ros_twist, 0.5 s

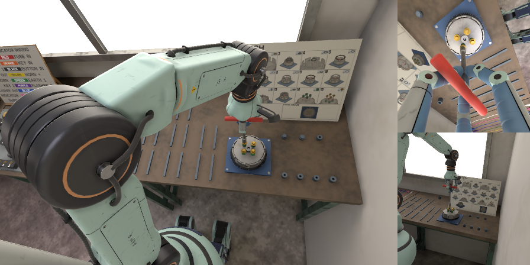R 360 -196 224, 0 0 -100, -46 89 0, 5, tips 0 -10 146, 9 5 146, -10 6 146. Base. Camera 21 -212 810, 45 23 -87, 15 -97 -18

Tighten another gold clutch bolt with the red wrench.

twist: {linear: {x: 0.000, y: 0.000, z: -0.018}, angular: {x: 0.00, y: 0.00, z: -0.22}}
gripper: {position: 0.000}
thumb: {thumb_x: 0.000, thumb_y: 0.000, thumb_z: 0.000}
index: {index_x: 0.000, index_y: 0.000, index_z: 0.000}
middle: {middle_x: 0.000, middle_y: 0.000, middle_z: 0.000}
cmd_vel: {linear: {x: 0.000, y: 0.000}, angular: {z: 0.000}}
